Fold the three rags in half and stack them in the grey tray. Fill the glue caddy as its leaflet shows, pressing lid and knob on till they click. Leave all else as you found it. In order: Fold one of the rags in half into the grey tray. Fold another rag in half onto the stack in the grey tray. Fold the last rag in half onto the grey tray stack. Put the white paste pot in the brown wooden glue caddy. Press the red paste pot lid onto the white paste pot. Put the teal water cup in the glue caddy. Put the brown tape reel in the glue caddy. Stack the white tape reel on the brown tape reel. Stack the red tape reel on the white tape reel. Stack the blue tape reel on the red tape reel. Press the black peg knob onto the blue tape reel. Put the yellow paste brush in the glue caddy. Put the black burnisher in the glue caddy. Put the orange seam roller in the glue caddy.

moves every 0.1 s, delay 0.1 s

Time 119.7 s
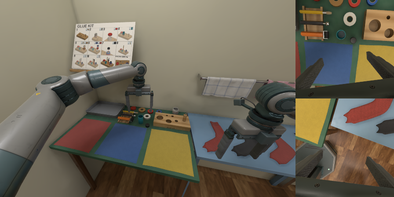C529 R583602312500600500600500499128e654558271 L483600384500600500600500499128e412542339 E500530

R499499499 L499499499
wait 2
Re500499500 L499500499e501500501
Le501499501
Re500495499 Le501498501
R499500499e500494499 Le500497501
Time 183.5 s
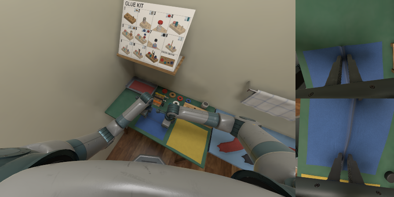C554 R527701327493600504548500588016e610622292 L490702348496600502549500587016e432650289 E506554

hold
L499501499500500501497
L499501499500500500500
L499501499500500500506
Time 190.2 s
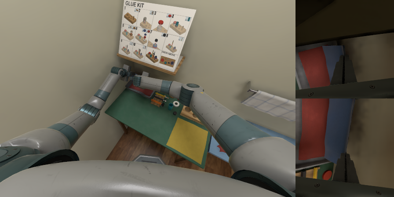C554 R500666422529564571531424557002e548601326 L463666443533565569531424556002e413629315 E506554

R509505513 L509505513
R509504512 L508504512
R508504510 L508504511
R507503509 L506502510
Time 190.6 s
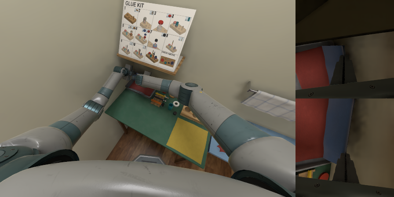C554 R503668427529564571531424557002e546600327 L466668448533564569531423556002e418626319 E506554

R505502507 L505502507
R504501504 L504501504
R503500502 L502500502
hold
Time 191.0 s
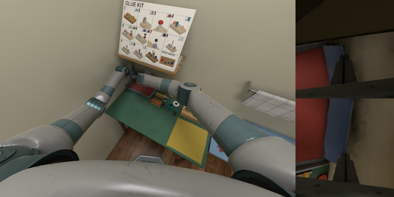C554 R505670431529564571531424557002e544600327 L468670451533564569531423556002e421624322 E506554

hold
hold
hold
hold
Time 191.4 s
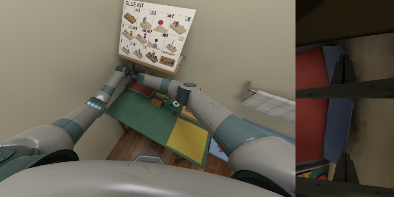C554 R505670431529564571531424557002e544600327 L468670452533564569531423556002e421624322 E506554

L501498498
R502498498
hold
hold
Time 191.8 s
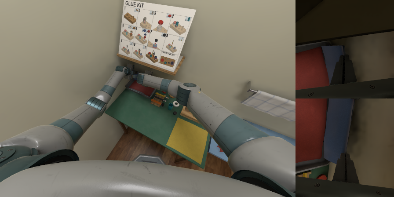C554 R505670431529564571531424557002e544600327 L468670451533564569531423556002e421624322 E506554

hold
R500501496500501500500 L499501497
R499504494499501501500 L498504495499499501500
R497508491497501501500 L496508492497499502500
R496511489496500502500 L495510490496500502500
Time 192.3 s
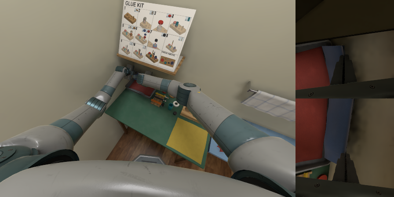C554 R504671430529565571532424557002e544600326 L467671451532565569531424557002e421624322 E506554

R495513487496500502500 L495512488496500503500
R495513487496500503500 L494513487496500503500
R495513487495500503500 L495513487495500503500
R495513487495500503500 L494513487495500503500
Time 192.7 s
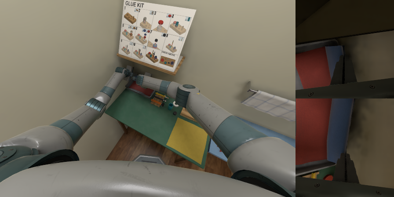C554 R503675427528568567533427560002e543602325 L465675448530569566533428560002e420625321 E506554

R495514486495500503500 L495513487495500503500
R495514486495500502500 L494513487495500503500
R495513487495500502500 L494513487495500503500
R495512487495500503500 L494513487495500503500
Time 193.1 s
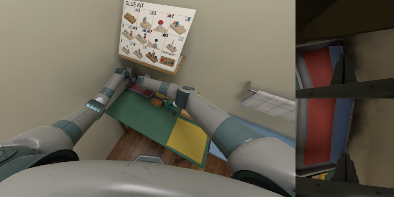C554 R500680423525573563536432564002e543604324 L463680444528574562536432564002e420626320 E506554

R495513487495500503500 L494513487495500503500
R495513487495500503500 L494513487495500503500
R495514486495500503500 L494513487495500503500
R494513486494500503500 L494513487495499503500e499497503
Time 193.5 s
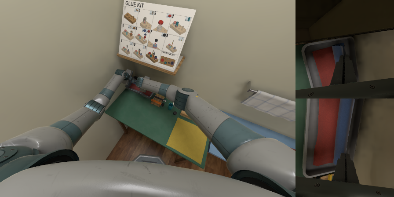C554 R499684420523577559537437568002e542606323 L461685440526578558538437568002e419627319 E506554

R494513486494500503500 L494513487495499503500e499496504
R494512487494500503500 L493512487494500504500e501496504
R495513486494500503500 L494513487494500503500e503497504
R495513486494500503500 L494513487494500503500
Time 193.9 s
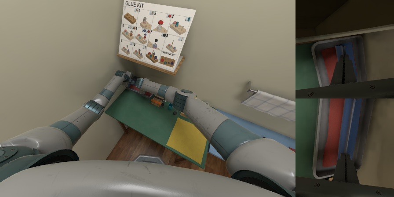C554 R496690415520582553540444572002e541607322 L459690436522582552540443572002e418627319 E506554

R495513486495500503500 L494512487494500503500
R495511486495500503500 L493511486495500504500
R495509487496501503500 L494508487496500503500
R497505490497501502500 L496506489497500502500
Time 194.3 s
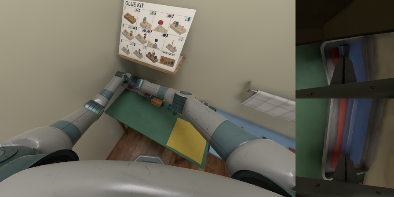C554 R494695411517586548542450576002e540609321 L456695431520586546542450576002e418627319 E506554

R498503493498500501500
hold
hold
L500499499
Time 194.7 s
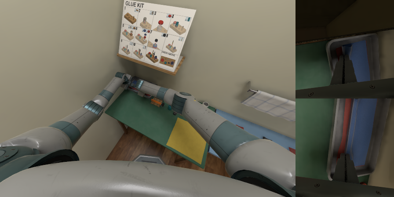C554 R492697409515588545543453577002e539610320 L455697429518588544543453577002e417627318 E506554

hold
R501498498
R501498497 L500498497
R500498495 L499498496
R499498494 L498498494
R499498494 L498498494
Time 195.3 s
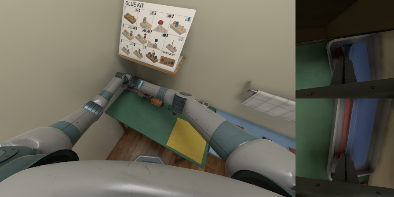C554 R492697408515588545543453577002e540610320 L455697429518588544543453577002e417627318 E506554

hold
hold
hold
R501499498500500500512 L500498499500500501512
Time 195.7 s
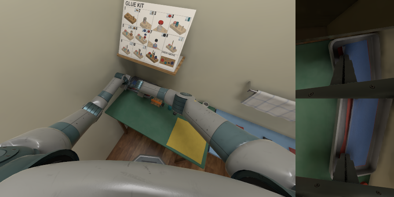C554 R492697407515588545543453577002e540610320 L455697427518588544543453577002e415628317 E506554

hold
hold
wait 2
R500496498 L501496498
R499492496 L500493496
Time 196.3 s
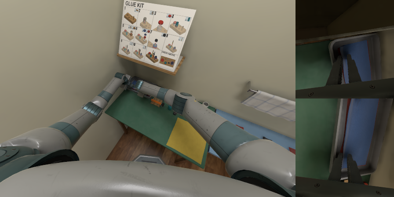C554 R492697407515588545543453577014e540611320 L454697427518588544543453577014e415628317 E506554

R499489495e504495504 L498490494
R499488494 L498488494
R498487493 L498488493
R497487493 L499487494
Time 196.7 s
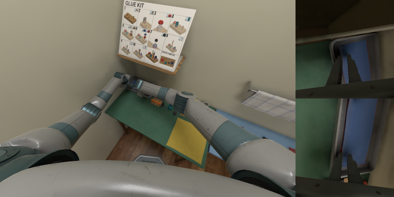C554 R491694406515588545543453577014e542609321 L454694426518588544543453577014e414629316 E506554

R497485492499500501500 L498485492499500500500
R497482491 L496482491498500500500
R497479490498500501500 L495479490498500501500
R495477489497500501500 L495477489498500501500
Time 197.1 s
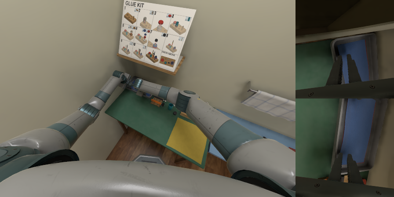C554 R490690403515588545543454577014e545608322 L453690424518588543543454578014e411629315 E506554

R496481491 L497481491498500501500
L498488494
hold
hold
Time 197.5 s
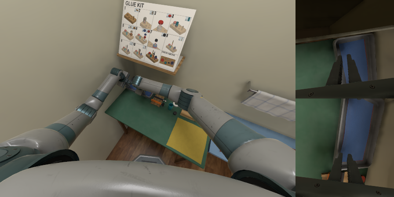C554 R488683401514589543543456579014e547607323 L451684421517590541543456579014e408628315 E506554

R501499499
R500499498500500501503 L501499499500500500503
R502499493 L503499493499500501500
R506499484498500501507 L506499484498500501507
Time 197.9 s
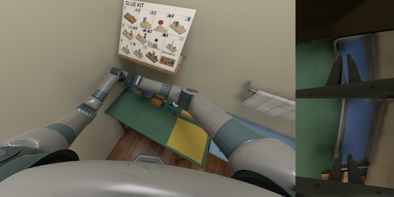C554 R488683401514590542543456579017e547607323 L451683421517590541543456579017e408628314 E506554

R511500471497500502500 L511500471497500502500
R515501459495500503506 L515500459496500503506
R518502450494500503500e540512491 L518501450494500504500e497512484
R520501446493500503506 L520501446493500504506e498512484
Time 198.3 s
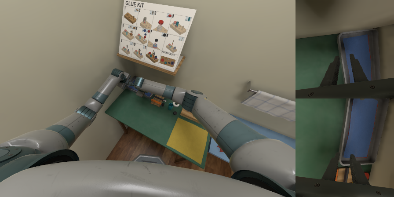C554 R491684393512591540544459580030e555610322 L454684413515591538544459580030e407631311 E506554

R522501446493500503500 L521502447493500503500e501511485
R524503448494500503500 L524502449494500503500e505513486
R529503452494501503500 L529502452495500503500e511513488
R534503456495500503504 L535503456495500503504e517513491
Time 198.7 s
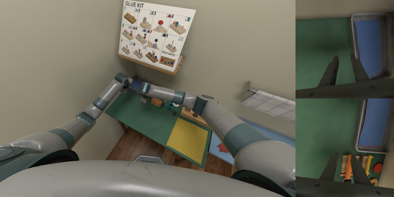C554 R498684375508594533546467583036e570614318 L460684396511594532545467583036e406636305 E506554

R539503459496500502500 L539503459496500502500e522512492
R541503460496500502503 L541503461496500502503e524511493
R541504460496500501500 L542503461496500501500
R541503461496500501500 L541502462497500501500
